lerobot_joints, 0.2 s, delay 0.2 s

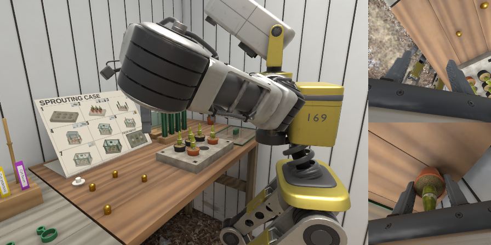R joints 107 87 -113 71 -87 84 -42, 355 -616 843, 0 0 -100, 43 -90 0, 50. L joints 119 60 -92 118 -67 103 -94, 350 239 1022, 0 0 -100, 44 -90 0, 64. Torso joints 326. Base. Camera 93 696 1156, 31 -92 -25, -95 -32 -2
{"right_j1.pos": 106.6, "right_j2.pos": 86.9, "right_j3.pos": -113.4, "right_j4.pos": 71.2, "right_j5.pos": -86.9, "right_j6.pos": 84.0, "right_j7.pos": -41.6, "right_grip.pos": 45, "left_j1.pos": 118.8, "left_j2.pos": 60.5, "left_j3.pos": -92.4, "left_j4.pos": 118.0, "left_j5.pos": -66.6, "left_j6.pos": 103.1, "left_j7.pos": -94.1, "left_grip.pos": 59, "t1.pos": 326.0, "forward.pos": 0.0, "left.pos": 0.0, "turn_left.pos": 0.0}

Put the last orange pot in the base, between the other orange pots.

{"right_j1.pos": 107.6, "right_j2.pos": 87.3, "right_j3.pos": -112.2, "right_j4.pos": 72.2, "right_j5.pos": -87.8, "right_j6.pos": 86.0, "right_j7.pos": -41.0, "right_grip.pos": 39, "left_j1.pos": 118.8, "left_j2.pos": 60.5, "left_j3.pos": -92.4, "left_j4.pos": 118.1, "left_j5.pos": -66.6, "left_j6.pos": 103.1, "left_j7.pos": -94.1, "left_grip.pos": 59, "t1.pos": 326.0, "forward.pos": -0.1, "left.pos": 0.0, "turn_left.pos": 0.0}
